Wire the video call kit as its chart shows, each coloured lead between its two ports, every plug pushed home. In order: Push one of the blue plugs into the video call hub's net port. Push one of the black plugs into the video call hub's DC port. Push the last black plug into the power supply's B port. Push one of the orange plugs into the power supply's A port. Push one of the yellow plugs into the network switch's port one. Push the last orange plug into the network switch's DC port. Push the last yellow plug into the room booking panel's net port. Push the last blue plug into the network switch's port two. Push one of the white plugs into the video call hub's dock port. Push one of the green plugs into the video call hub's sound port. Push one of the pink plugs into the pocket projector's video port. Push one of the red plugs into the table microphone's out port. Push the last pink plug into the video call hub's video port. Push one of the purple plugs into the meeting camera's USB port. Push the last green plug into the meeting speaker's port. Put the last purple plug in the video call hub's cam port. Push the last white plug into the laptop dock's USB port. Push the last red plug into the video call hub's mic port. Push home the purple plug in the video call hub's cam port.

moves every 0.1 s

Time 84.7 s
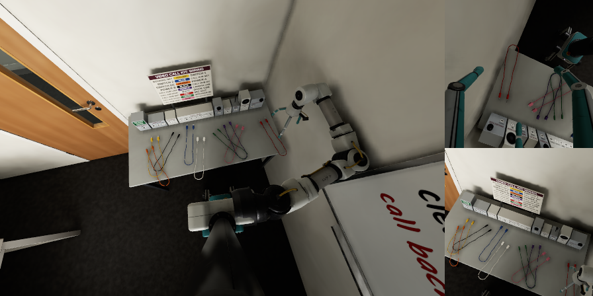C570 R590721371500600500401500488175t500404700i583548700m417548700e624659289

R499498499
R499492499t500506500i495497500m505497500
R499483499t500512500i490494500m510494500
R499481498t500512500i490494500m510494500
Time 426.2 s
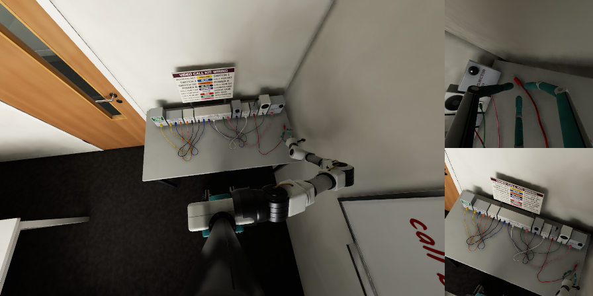C570 R626791393510553584493585447029t500479699i518511699m482510699e625678280

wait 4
R497497500
R496496500
hold
hold
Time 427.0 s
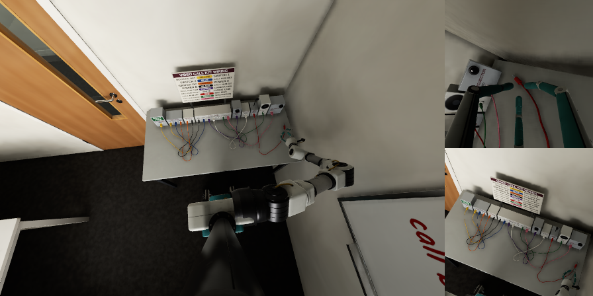C570 R625790393510553584493584447029t500479699i518511699m482510699e625678280

hold
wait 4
R500501514t500501500i499499500m502499500
R502504528t500506498i493496498m507496497e487514522
R502509538t500501500i499499500m501499500e481520530
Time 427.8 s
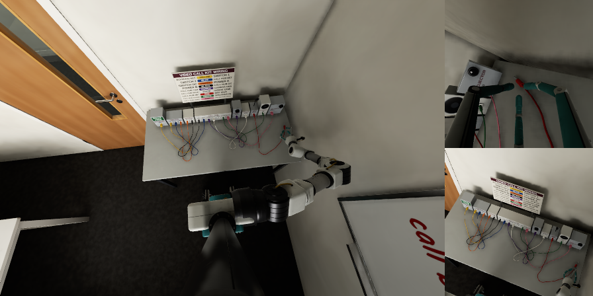C569 R626792399510553584493585447021t500483698i515508698m486508698e623680282

R503512536m499501501
R502514526
R501513515
R499508507
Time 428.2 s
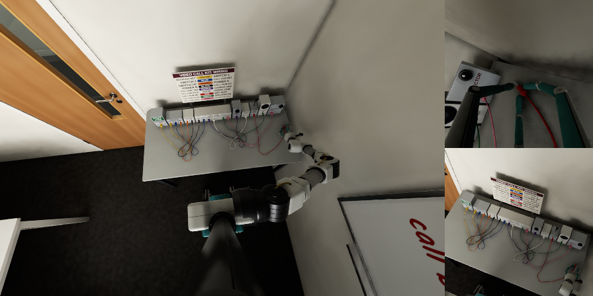C570 R627797407510553584493585447026t500481699i517509699m484510700e618686290

hold
R498500499
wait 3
Rm499501499
hold
R498498497
hold
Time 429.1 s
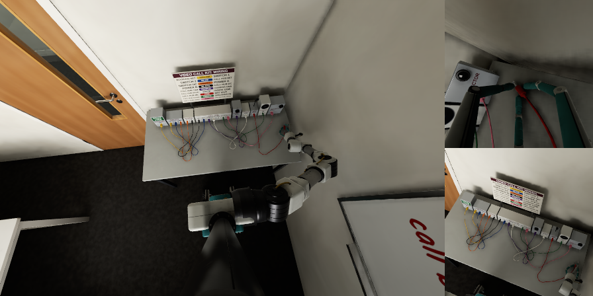C570 R627798408510553584493585447026t500481699i517509699m483509699e617688291

hold
Ri500501501m500501501
hold
hold
Ri500502500
Rm500502500
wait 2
R497499499t500505500i496498500m504499500
R497500499m504498500
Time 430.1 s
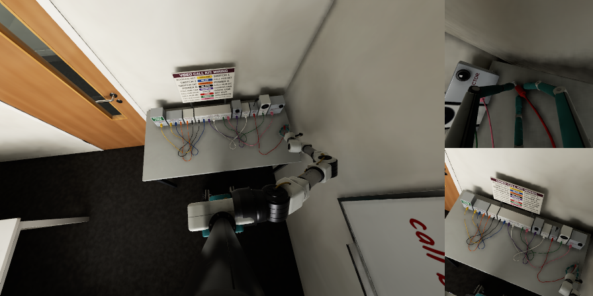C570 R627798408510553584493585447025t500481699i516509699m483509699e617688291

R497501499i496498500m504498500
R498501498i499500500m501500500
Rt500505498i494497498m506498498
Rt500509497i489495496m511495496
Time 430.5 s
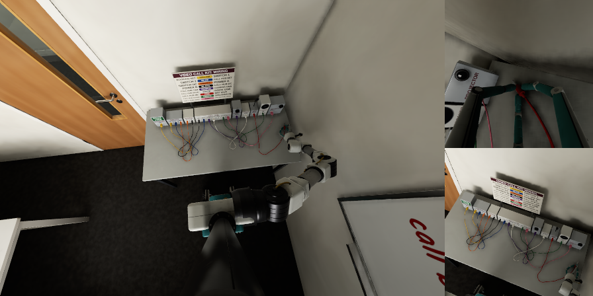C570 R627799408510553584493585447015t500486699i513505699m487506699e616688292

Rt500510497i486494495m514494495
hold
hold
R497492499t500505498m512496496
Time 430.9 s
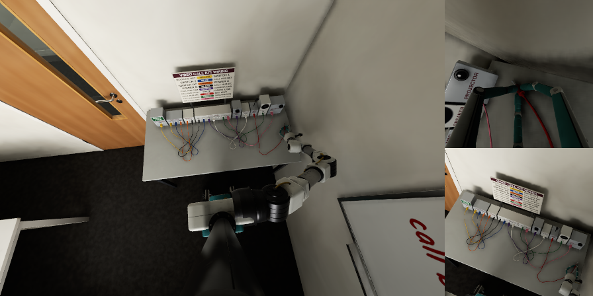C570 R627799408510553584493585447009t500491698i511504698m488504698e616689292

R497486499t500504498i488496496
R498479499i489496496m511497496
R499475498t500503499
R498472498t500504499i488495496m512496496
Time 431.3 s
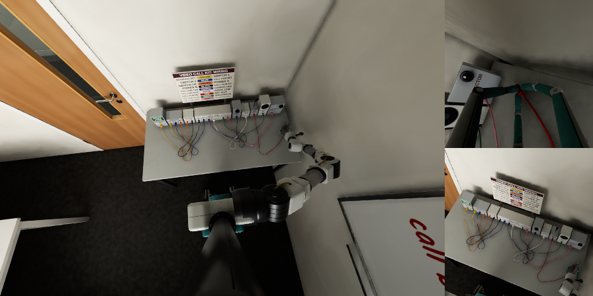C570 R627794408510554584493584447009t500491697i511504698m488504698e618685290

R497470498501500500500m513496496
R496472498i487496496
R497477498
R497485498i487496495
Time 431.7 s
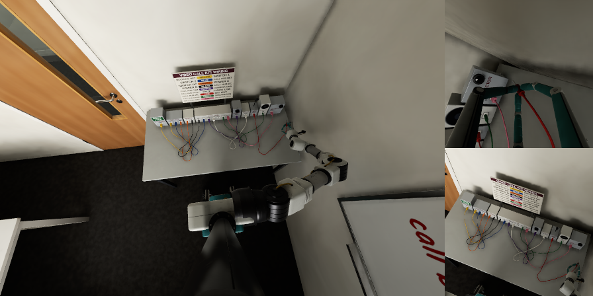C570 R627786408511553584493585447009t500491697i511504699m488504698e622680286

Rm512497496
Ri488496496
Rt500503499
hold
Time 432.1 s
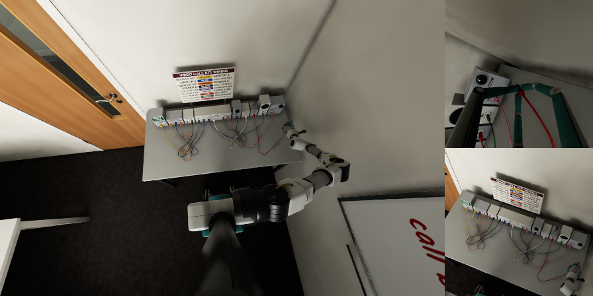C570 R627785407510553584493585447009t500491697i511504699m488504698e622679285

hold
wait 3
R486495499i488497496
R473492499
R456491498
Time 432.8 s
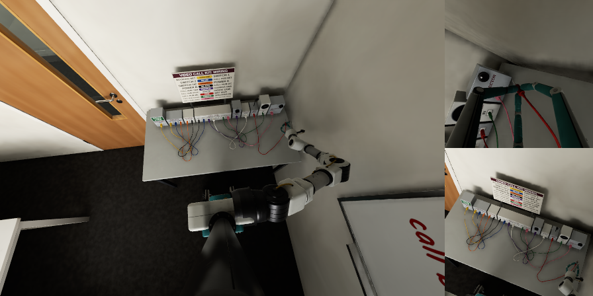C570 R622784408510553584493585447009t500491697i511504699m488504698e622679285

R444492497
R436494496500499500500e495502510
R433497496500498500500m512498496
R433498496501497499500
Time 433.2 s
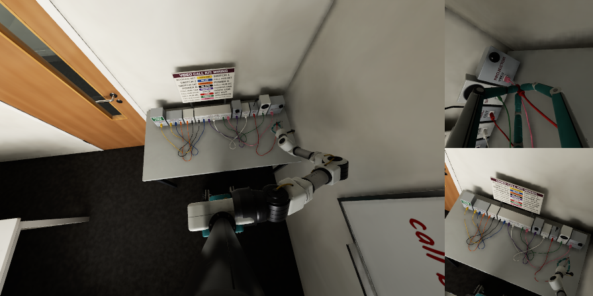C570 R602783407509553584494585447009t500491697i511504699m488505698e622679287

R432499496501497499500
R433498496501496500500m512497496
R432499496501496500500
R433499496501495500500e486512518
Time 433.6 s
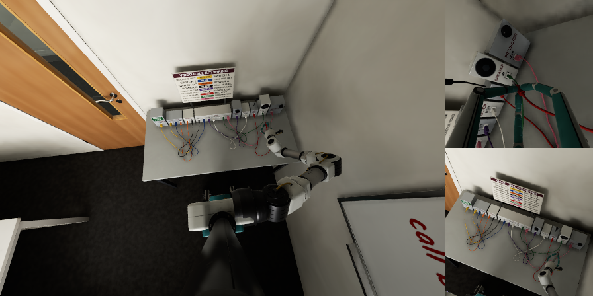C570 R580783406505552585497585448009t500491697i511504699m488505698e618683292

R432499495501495500500e484512520
R433499496501494500500
R433499496501494500500
R434499496501494500500t500502500
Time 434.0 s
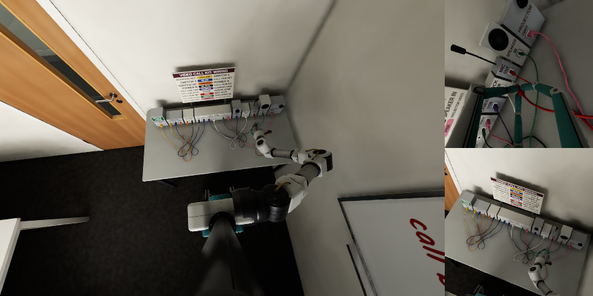C570 R557783405500552586500586448009t500491697i511504699m488505698e612687299

R433499496501494500500
R433499496500495500500i487497496e475515522
R432499496500495500500i488498496m511498496
R433499496501495500500t500501500i489498497m510498497
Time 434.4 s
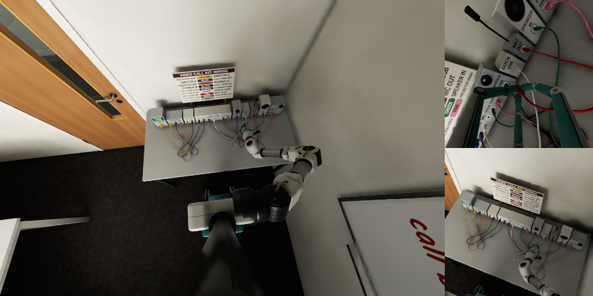C570 R535783404494551586503586449010t500491698i511505699m488505698e604693306

R433500496501495500500i490499497m509499498
R433499495t500499500i491499497m508499498
R433499496500497500500i492499497m508500498e462517522
R432499496i493499498m507500498e459516522
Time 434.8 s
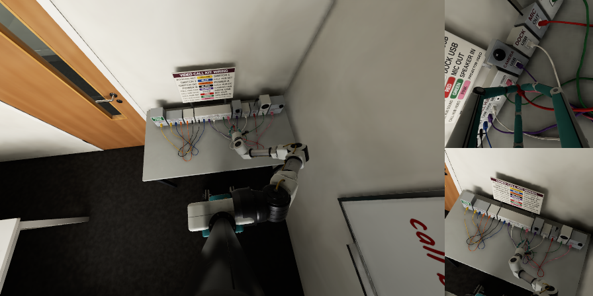C570 R515783403491551586505586449011t500490698i511505699m488505699e593700313

R433500498t500501500i494498498m506498498e455516521
R434504502t500503499i492497497m508497497e451518519
R438507508i491496497m509496497
R451511515i491497497
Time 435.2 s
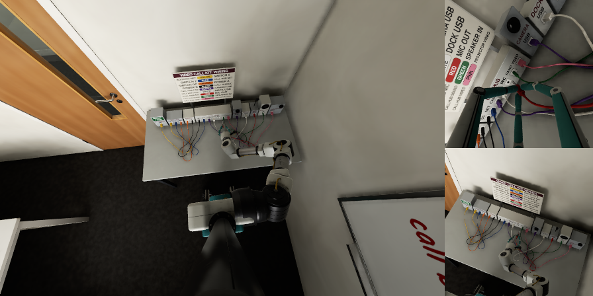C570 R491785405490551586506586449010t500491698i512504699m488505698e577706320

R465513520m508497497
R480513521
R490511518
R496506511m508498498
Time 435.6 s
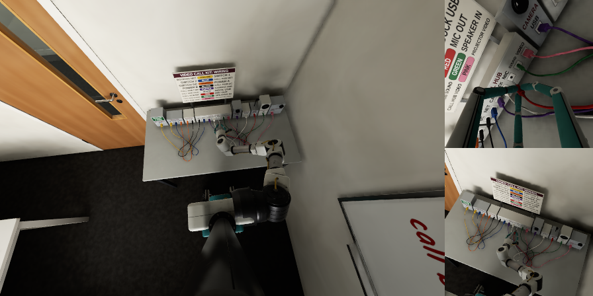C570 R485790412490551586506586449010t500491698i512504699m488505698e567709322

hold
hold
hold
Ri491498497
hold
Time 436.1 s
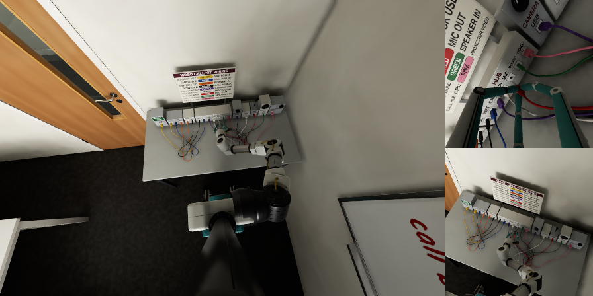C570 R485790412490551585506586449010t500491698i512505699m488505699e566710322

R500499499t500501499
R501500500
Rt500501500
Rt500503499i489497496m510497496
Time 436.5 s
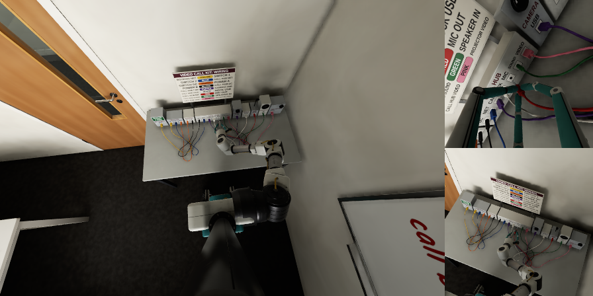C570 R485790413490551585506586449010t500491697i511505699m488505699e566710322

Rt500504499i487496496m512496496
Ri488496496
hold
Rt500502499m511497496
Ri489497496
Rt500502500
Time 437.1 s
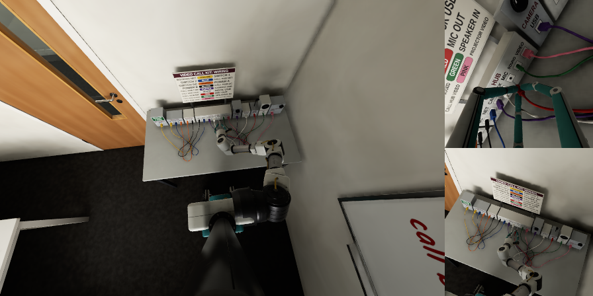C570 R485791413490551585506586449009t500492697i511504699m488505698e566710322

Ri488497496
Rt500503499i487496495m512497496
Ri488497496m511497497
Rt500502499i490498496m510498497
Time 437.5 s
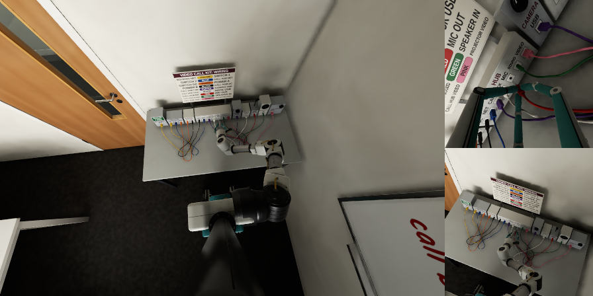C570 R485791413490551585506586449009t500492697i511504699m488505698e566710322

Rt500501500i490498497m509499497
Ri489498496m510498497
R500497500m511497496
R500496503501500500500
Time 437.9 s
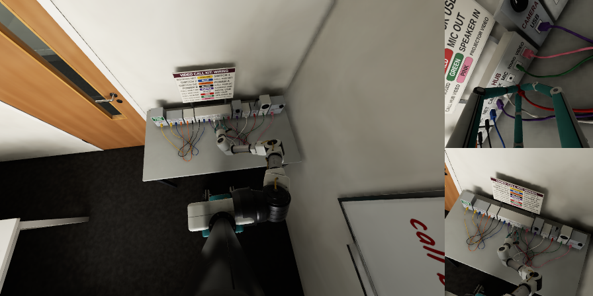C570 R485791413490551585506586449010t500492697i511505699m488505698e566710322

R501496506502500500500m510498497
R500498508
R498499507
R497500505i490498497
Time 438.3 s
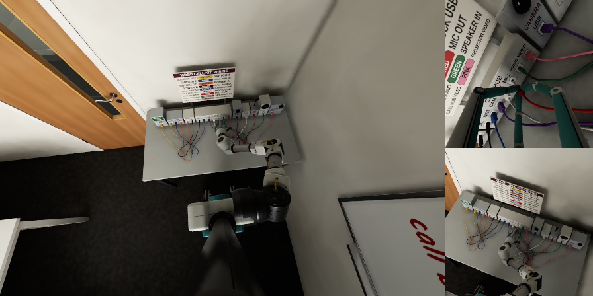C570 R486790415490550586506587451010t500492697i511505699m488505698e565710323

R497500503
R498501503
R498500503t500501500
R498499505m509499497
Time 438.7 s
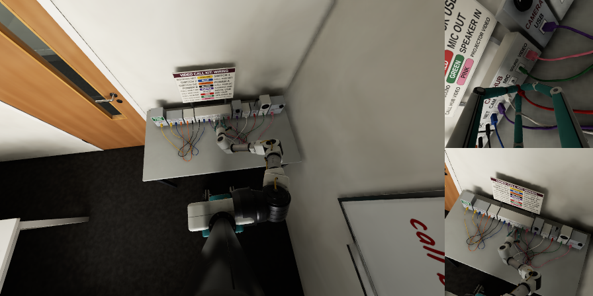C570 R485791417490550586506587451010t500491698i511505699m488505698e564710323

R498498507
R498498509i491499497
R498498509t500499500m508499498
R498498509t500502500i491497498m508496498
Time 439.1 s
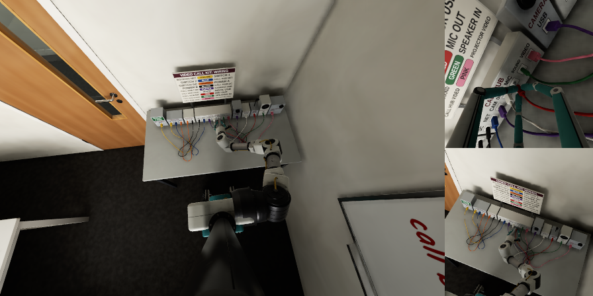C570 R485791420490550586506587451010t500492698i512506699m488506698e562710323

R499498510m508496498
R499498511t500503499i490495497m509495497
R498499509i491496497
R499499506t500494502i501503501m500502501
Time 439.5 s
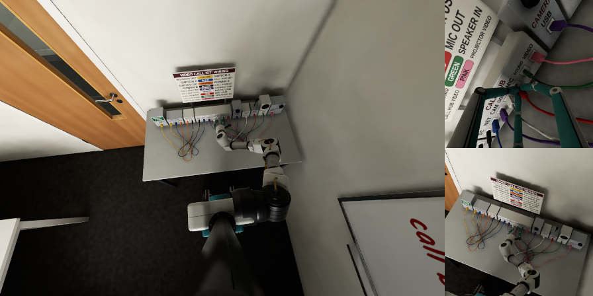C570 R484790423490550586506587451006t500494697i510503698m489504698e561709324

Rm500504502
Rt500494502i501505501
Ri500504501m500504502
Rm501503501
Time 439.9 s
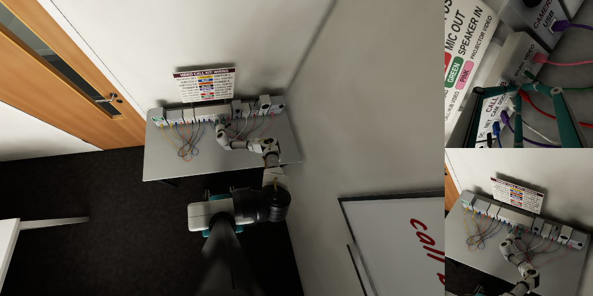C570 R484790424490550586506587451015t500487699i513507700m487506700e561709324

Rt500497500i501503500m499504500
Rt500495500i504504500m497505499
Rt500495500m496505499
Ri504503500
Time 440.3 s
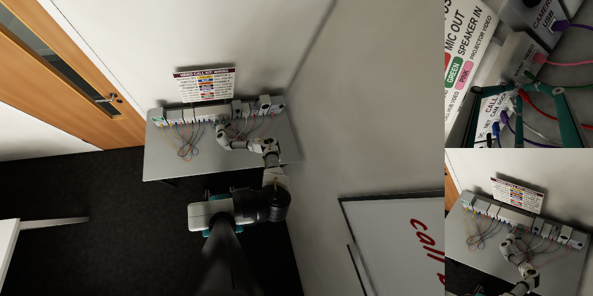C570 R484790424490550586506587451021t500483699i514510700m486509700e561709324

Rm497503500
Ri502501500
R499499498i502500500m498502500
R500500495503500500500m498501500
R500502491506500500500
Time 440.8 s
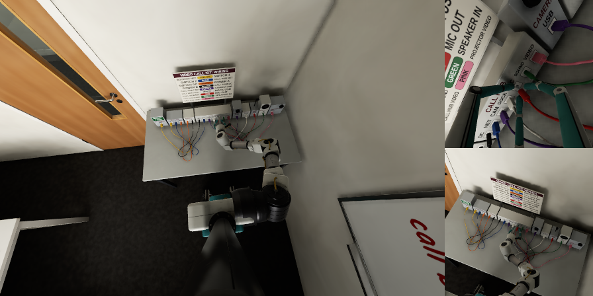C570 R484790424490550586506587451025t500482699i517511700m484511699e561710324

R501503489508500501500i501500500m498500501
R501503488510500501500
R501503488510499501500
R500504487510499501500i499499500
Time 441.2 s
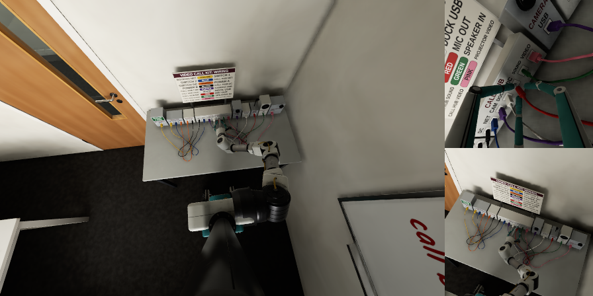C570 R485791421490542590505591459026t500482699i517510700m483510700e561714321

R500503488510499501500m500501500
R500504488510500501500m501500500
R501503489510500501500
R501504489509500501500
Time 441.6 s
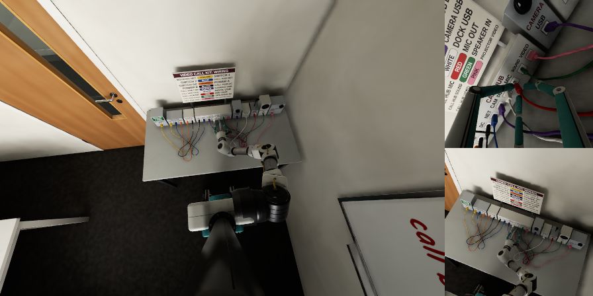C570 R485792417489530595504595470025t500482699i516509700m484510700e559718318

R501502492507500501500
hold
hold
Rm500500499
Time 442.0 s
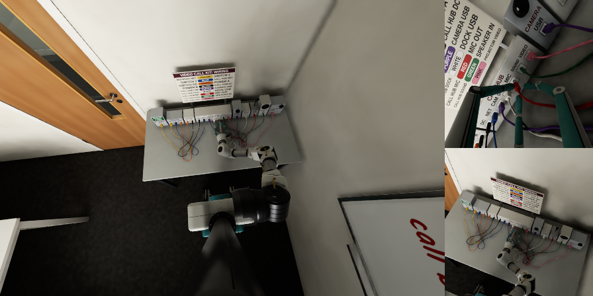C570 R486793415489524596503597476024t500482699i516509700m484510700e558720316

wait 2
Rt500505500i496498500m504498500
Ri491495500m508495501
Rt500505500i496498500m507496501
Rt500505500i495497500m504498500
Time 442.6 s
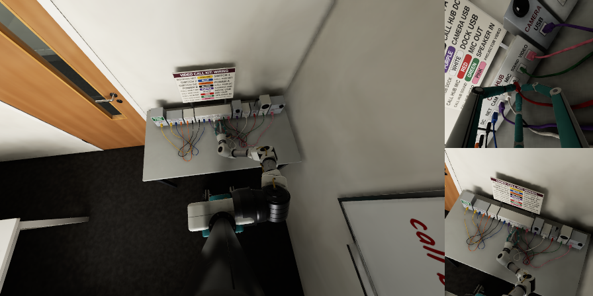C570 R485793415489524596503597476011t500486699i510506700m491505700e558720316

R499499499t500505500m502499500
Rt500506498i491495497m509495497
R499499499t500507497i490494496m511494496
Rt500507497i490494496m511493496
